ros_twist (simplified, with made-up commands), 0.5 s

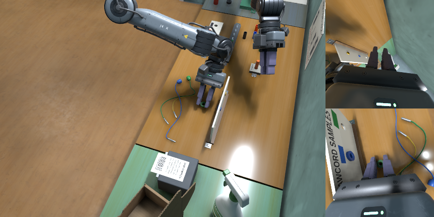R 439 -42 26, 47 -35 -81, -59 -81 0, 22. L 459 160 167, 69 -14 -71, 71 31 63, 16. Camera 1090 -288 888, -60 9 -79, 18 98 -3

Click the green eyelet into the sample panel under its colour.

right_twist: {linear: {x: 0.001, y: -0.004, z: 0.016}, angular: {x: 0.21, y: -0.02, z: -0.09}}
right_gripper: {position: 0.000}
left_twist: {linear: {x: 0.000, y: 0.000, z: 0.000}, angular: {x: 0.00, y: 0.00, z: 0.00}}
left_gripper: {position: 0.016}
